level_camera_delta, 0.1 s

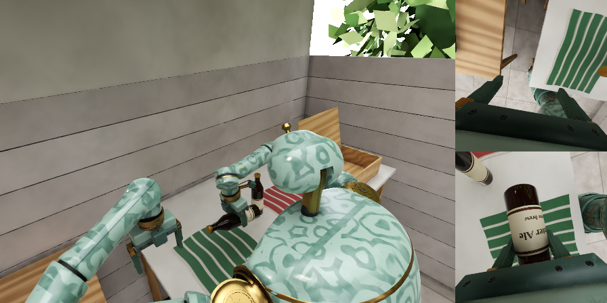R 11 641 706, 17 98 12, 60 -1 -80, 59. L -213 535 458, 0 100 1, 77 -1 64, 110. Base. Camera 827, -2 44 90, 100 5 0

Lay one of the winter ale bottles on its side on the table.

R479515483510497487490 L500500500500500500500
